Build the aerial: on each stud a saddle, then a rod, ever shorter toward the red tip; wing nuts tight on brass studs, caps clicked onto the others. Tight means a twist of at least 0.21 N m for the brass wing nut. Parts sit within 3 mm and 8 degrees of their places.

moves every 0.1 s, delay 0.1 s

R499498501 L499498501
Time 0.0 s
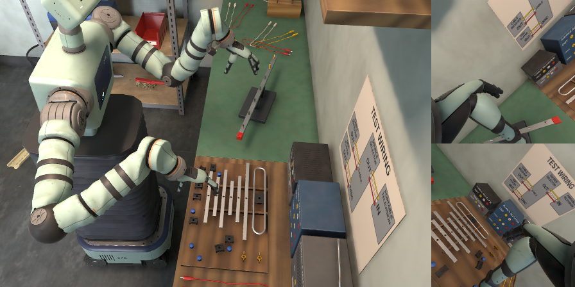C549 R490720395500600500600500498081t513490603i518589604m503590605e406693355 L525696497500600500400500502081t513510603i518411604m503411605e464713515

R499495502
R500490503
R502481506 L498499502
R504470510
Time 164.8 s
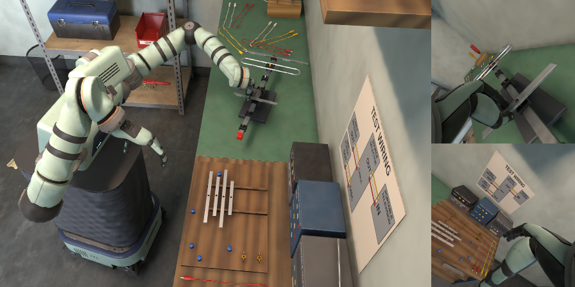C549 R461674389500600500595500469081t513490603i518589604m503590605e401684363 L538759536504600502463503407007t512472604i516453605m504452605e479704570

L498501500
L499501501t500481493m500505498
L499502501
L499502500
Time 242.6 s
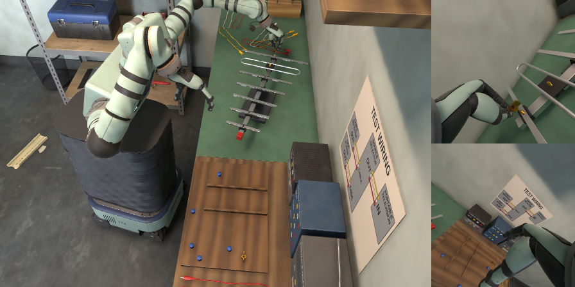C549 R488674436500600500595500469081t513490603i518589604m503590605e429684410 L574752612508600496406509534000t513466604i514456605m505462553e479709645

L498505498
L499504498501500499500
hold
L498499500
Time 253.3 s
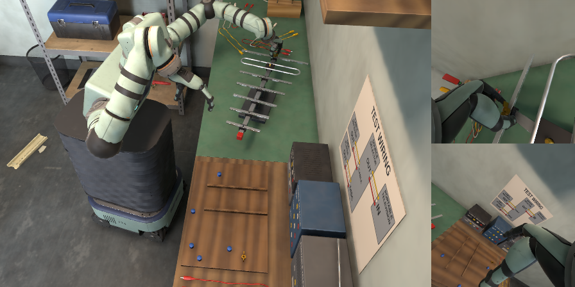C549 R488674436500600500595500469081t513490603i518589604m503590605e428685410 L573758605500600500428500430017t513480605i512438605m505463562e494715635

L492498487500494500500i501502500
L489498490500494500500i501505500
L488498494500495500500i501507500
L487498498500495500500i501509500
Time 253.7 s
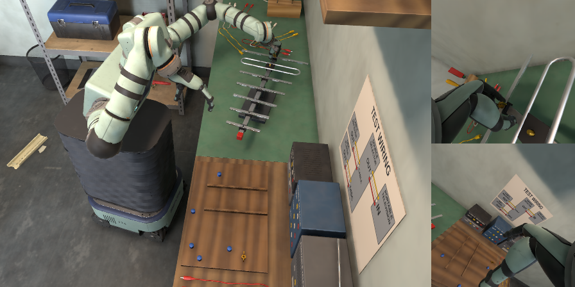C549 R488674436500600500595500469081t513490603i518589604m503590605e428685410 L570758601500600500435500424018t513480605i512435606m505463562e497715633

L487498503500494500500i501509499
L489498508500494500500i500507499
L493498511500494500500
L498498512500494500500
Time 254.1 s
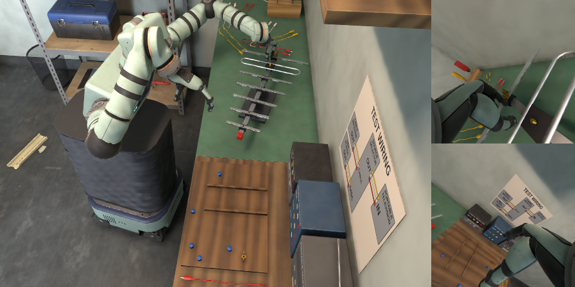C549 R488674436500600500595500469081t513490603i518589604m503590605e428684410 L565758603500600500442500419013t513480605i514445605m505463562e495713634

L503499512500493500500i499498500
L507499511500494500500i499496500
L511499508500494500500i499494501
L513499503500494500500i499493501
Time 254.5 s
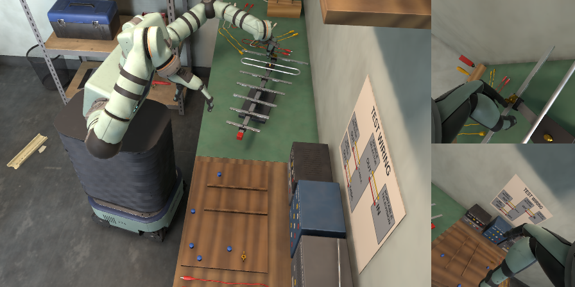C549 R488674436500600500595500469081t513490603i518589604m503590605e428685410 L568757607500600500450500414012t513480605i513448604m505463562e495713634

L513500499500494500500i499492501
L512500494500494500500i499492501
L510499490500494499500
L506498487500495499500
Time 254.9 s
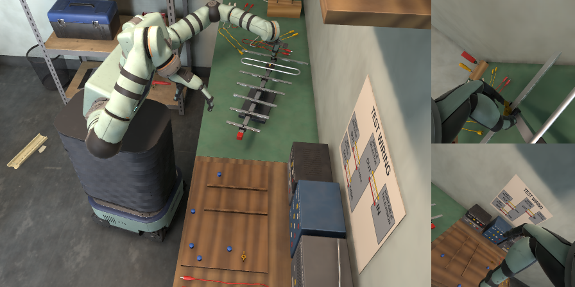C549 R488674436500600500595500469081t513490603i518589604m503590605e428685410 L573758606500600500458500409016t513480605i512438605m505463562e500715629

L501498486500495500500i501501500
L496498486500494500500i501503500
L492498488500494499500i501505500
L489498492501494499500i501507499
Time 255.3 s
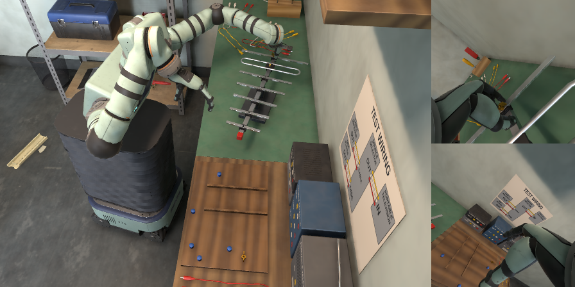C549 R488674436500600500595500469081t513490603i518589604m503590605e428685410 L574758601500600500467500406018t513480605i512435606m505463562e504715624

L488498498500494500500i501508499
L490495501500494501500i501509499
L493489501500494501500
L499487508500494500500t500496500i499504500
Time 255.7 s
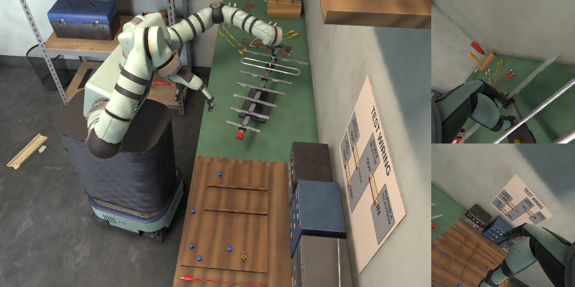C549 R488674436500600500595500469081t513490603i518589604m503590605e428684410 L570757600500600501475501403014t513480605i514443605m505463562e504713623

L505489523500494500500i499501500
L507494527500494500500t501486497i501511497m500500498
L504497516500494500500t500499500i500501500m500500501
L500499504500494500500t500494499i500505499m500501500
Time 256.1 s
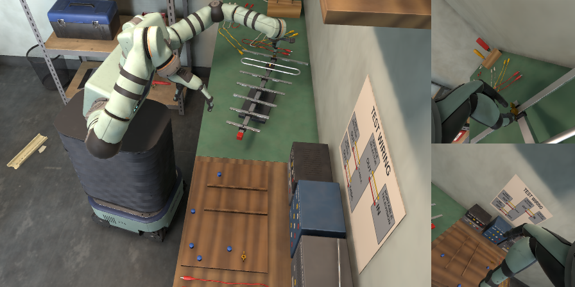C549 R488674436500600500595500469081t513490603i518589604m503590605e428685410 L572754609500600500485500401002t513472603i514450604m505463561e504712624

L499498499500494499500t500504501i499495501m500500501e505495492
L498497499500494499500t500503501
R498498500 L498497499500494500500
L499499500501496500500
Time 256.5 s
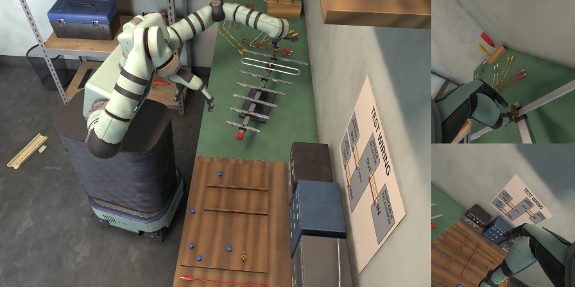C549 R488674436500600500595500469081t513490603i518589604m503590605e428685410 L572754609500600500494500400007t513474604i513447605m505463563e504710622

L499499500
L499498500500499500500
hold
L498498500
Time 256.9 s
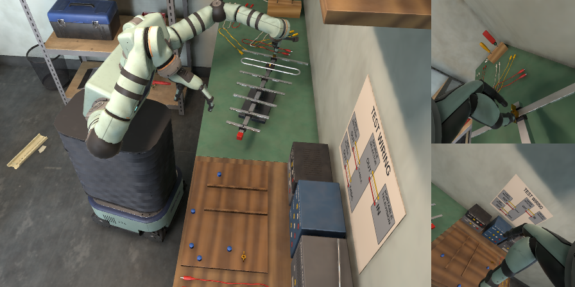C549 R488674436500600500595500469081t513490603i518589604m503590605e428685410 L573754609500600500497500400008t513475605i513446605m505463563e505710621

L498500500e502499497
L499504500500498500500e503500495
L499506499500496500500e504499493
L499507499500495500500e504498492
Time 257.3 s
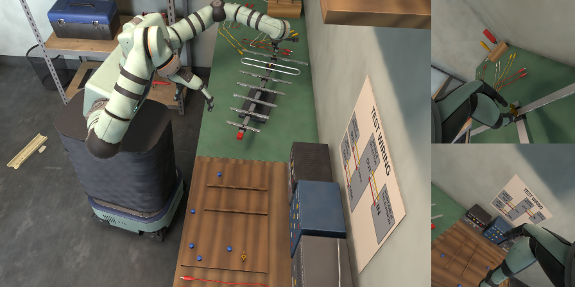C549 R488674436500600500595500469081t513490603i518589604m503590605e428685410 L573756609500600500499500400008t513475605i513446605m505463563e505709620

L498505500499506499500e499499502
L498502500499528499500
L498499500500544500500
L499498500500550500500
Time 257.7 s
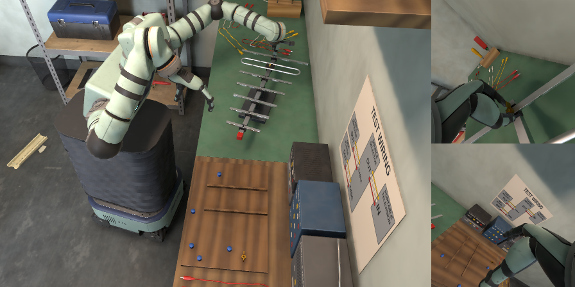C549 R488674436500600500595500469081t513490603i518589604m503590605e428684410 L572758609500600500465500406009t514475605i513445605m505463563e500710627

L499498500500551500500i500501501
L499498500500551499500
L500498500500542499500t498500499i500502500
L500497500499522499500
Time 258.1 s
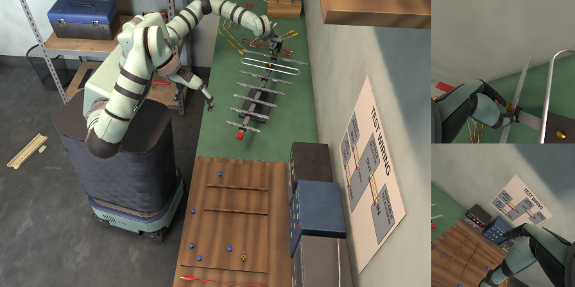C549 R488674436500600500595500469081t513490603i518589604m503590605e428685410 L573758609500600501412501453009t514476605i512445606m505463563e488710639

hold
L499498499t497499500i500502500
L498498499500500500500
hold
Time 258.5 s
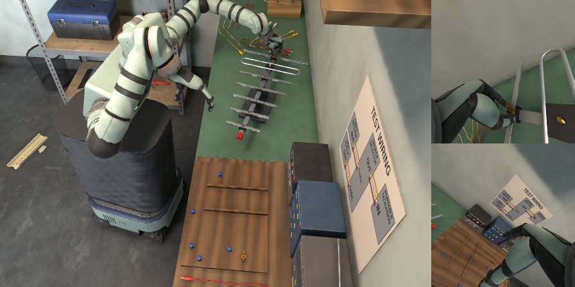C549 R488674436500600500595500469081t513490603i518589604m503590605e428685410 L573758609501600500410500457010t513477605i512445606m505463563e487710640

Li500503499
L499498500500506500500i501503499
L499498500500519500500t497498499
L499498499500528500500
L499498499500531500500i501502499
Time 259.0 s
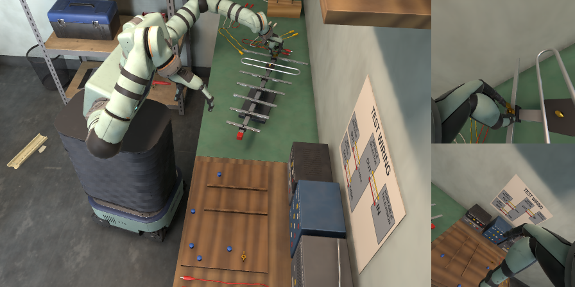C549 R488674436500600500595500469081t513490603i518589604m503590605e428685410 L573758609500600500405500469009t513476605i513446606m505463563e485710641

L499497500500525500500i501503499
L499497500500513499500
Lt496498500
hold
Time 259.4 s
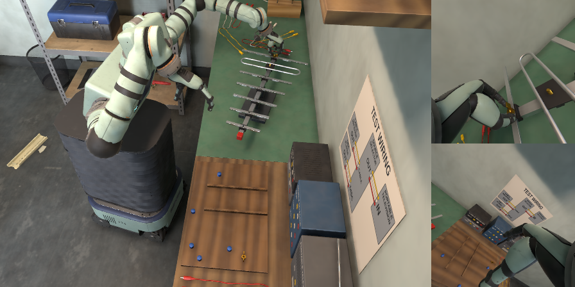C549 R488674436500600500595500469081t513490603i518589604m503590605e428685410 L573758609501600500400500503010t514476604i513446605m505463563e482709643

Lt495497499
L499498499500508500500
L499498499500525501500t495497499
L498498499500537501500
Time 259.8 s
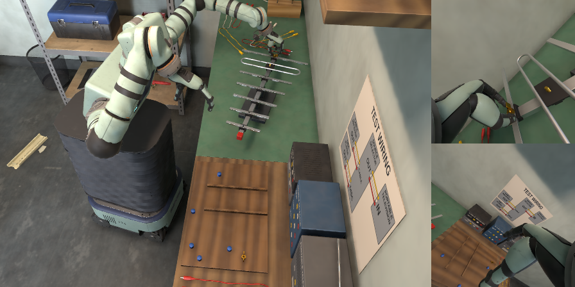C549 R488674436500600500595500469081t513490603i518589604m503590605e428685410 L573758609500600500401500513009t514476605i513446605m505463563e482709643

L499498500500541500500t495497499
L499497499500534499500i501504499
L499497499500517499500t493497499
L499498499500506499500i501505499
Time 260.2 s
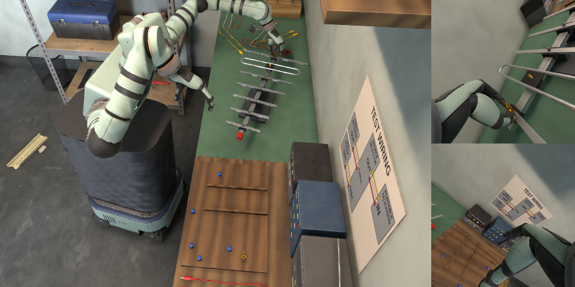C549 R488674436500600500595500469081t513490603i518589604m503590605e428685410 L573758609500600500420500560009t515476605i512445605m505463563e484711643

Lt492496499
Lt491496499
hold
L498498499500509500500t490496498
L498498499501528501500e517507489
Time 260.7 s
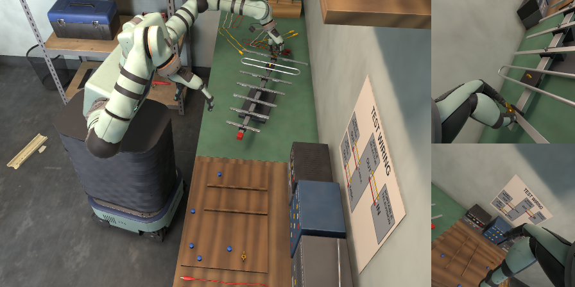C549 R488674436500600500595500469081t513490603i518589604m503590605e428685410 L573758609501600500421501561009t515476605i512445605m505463563e484711642

L499498499500533500500t490496498
L499498498500519499500i501506498
L498498499500506500500t488496497
L498498499500502500500i502506498
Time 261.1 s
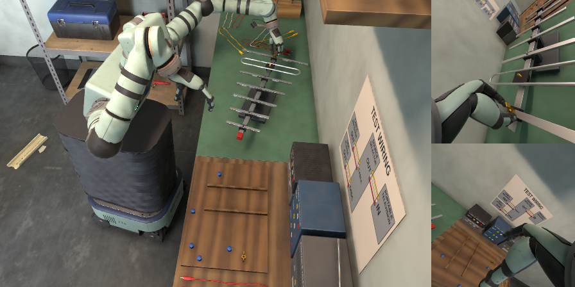C549 R488674436500600500595500469081t513490603i518589604m503590605e428685410 L573758609501600500446500584009t516476605i512445605m505463563e489714639

Lt487496498
Lt494495499i501506499
L498497499500503500500t497487497i502513497m500500498
L498497499500508500500t499480493i503520493m500500497
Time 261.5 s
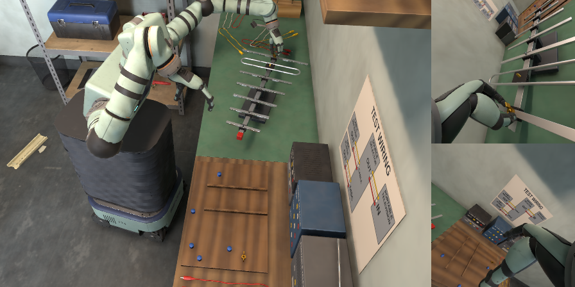C549 R488674436500600500595500469081t513490603i518589604m503590605e428685410 L573758609500600500447500585009t516476604i512445605m505463563e490714639

L498498498500510500500
Lt496489496i502514495m500500497
Lt494496499i502509497
Lt493499500i501507498m500500497
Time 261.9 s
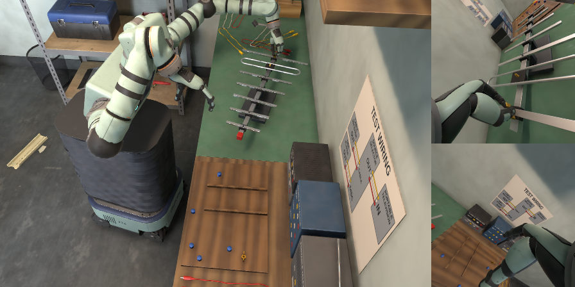C549 R489674436500600500595500469081t513490603i518589604m503590605e428685410 L573758609500600499455501589000t520468602i513448605m505463559e492715638

Lt493501501i501505499
L498497499500500500500t493502500i501504499m500500497
hold
Lm500500499
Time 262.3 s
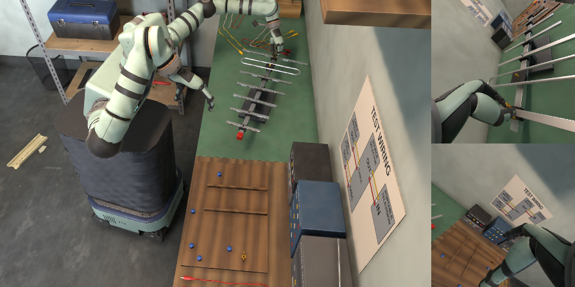C549 R488674436500600500595500469081t513490603i518589604m503590605e428685410 L573758609500600499454501589002t520469603i513447605m505463556e492715638

hold
L498498499500500500500
hold
hold
hold
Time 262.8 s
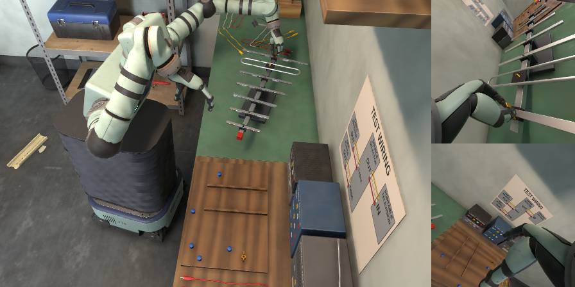C549 R488674436500600500595500469081t513490603i518589604m503590605e428685410 L573758609500600499454501589003t520470603i513447605m506463555e492715638

L498498499500500500500
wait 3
Lm500500501
L497498500500502500500t493502501i500502500m500500502
L496497500501503500500t493508501i500496500m500501503
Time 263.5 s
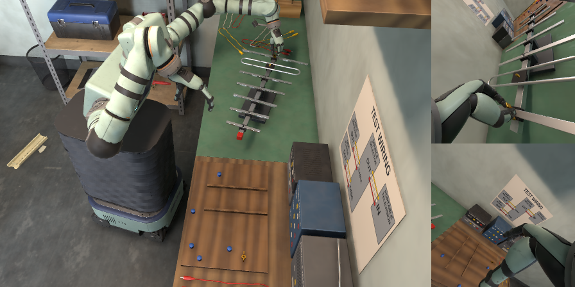C549 R488674436500600500595500469081t513490603i518589604m503590605e428685410 L573758609500600499454501589003t520470603i513447605m506463556e492715638

L496497500501503500500t493513502i500492500m500502504
Lt493514502i500492500m500500505
Lt492512501i501492500
Lt492509500i501495500
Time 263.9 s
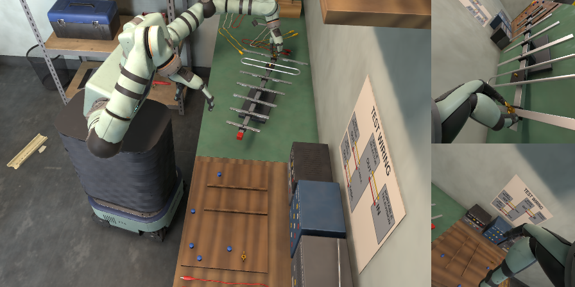C549 R488674436500600500595500469081t513490603i518589604m503590605e428685410 L573758609500600500455500590018t516482605i512439605m506464561e492715638

Lt497503499i500498500
Lt501499500i500501500
hold
Lt501498500
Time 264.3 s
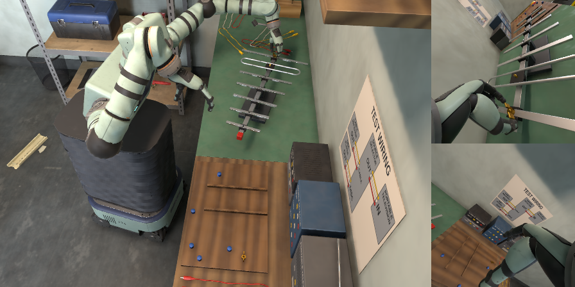C549 R488674436500600500595500469081t513490603i518589604m503590605e428685410 L573758609500600500456500590023t512486604i513436605m506464562e492715638

hold
L499497499
L499495499
L499493500
L499488500
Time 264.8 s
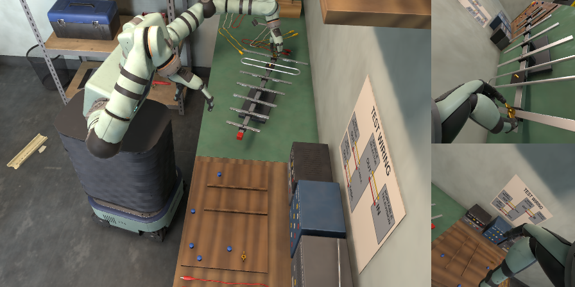C549 R488674436500600500595500469081t513490603i518589604m503590605e428685410 L573757609500600500456500590021t513484604i513437605m506464562e492715637

L498484499t500499500i500501500
L498486499t500496500i500505500
L499489500
Lt500496500i500505500
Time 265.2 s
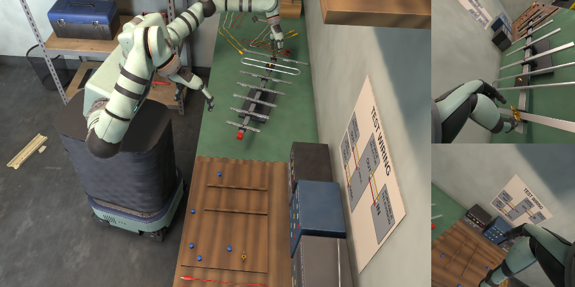C549 R488674436500600500595500469081t513490603i518589604m503590605e428685410 L573752609500600500456500590019t513483604i513439605m506464562e492714637

Lt500496500i500505500
Lt500496500
L498498499t500499500i500502500
Lt501489497i501511497m500500499
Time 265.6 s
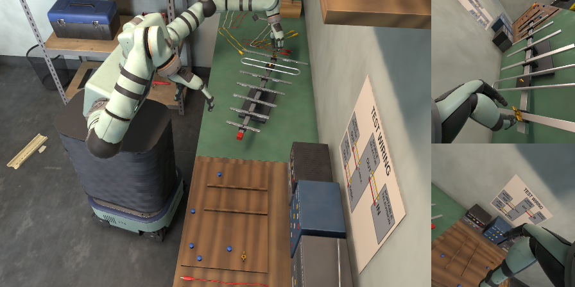C549 R488674436500600500595500469081t513490603i518589604m503590605e428685410 L573751609500600500456500590012t513478605i513445605m506464562e492713637

Lt500498500i500501500m500500501
Lt501492498i501507498m500500499
Lt499503501i499495501m500500501 B499504500
B497512500
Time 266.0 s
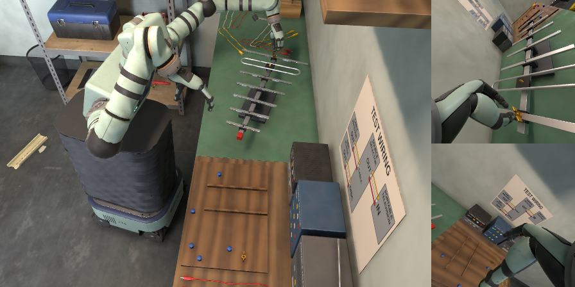C549 R488674436500600500595500469081t513490603i518589604m503590605e428685410 L573751609500600500456500590003t513473604i513450604m506464562e492713637

B495522500
B493532500
B492541500
B490549500
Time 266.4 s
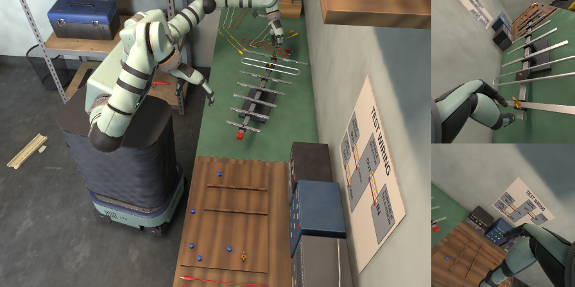C549 R489674444500600501595500469081t513490603i518589604m503590605e429684419 L573751617500600501456500590008t513475604i513446605m506464563e493713646

B488555500
B487560500
B487563500
B487565500
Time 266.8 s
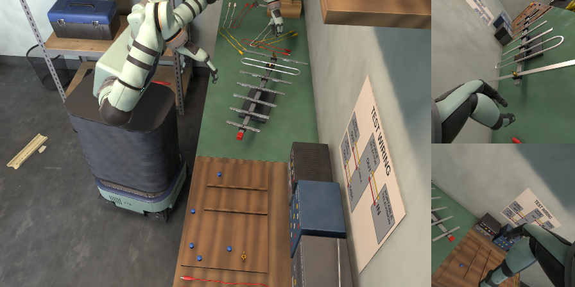C549 R491674469500600500595500469081t513490603i518589604m503590605e432685444 L576751642500600500456500590008t512475604i513446605m506464563e495713670

B486565500
B486563500
B487560500
B489555500
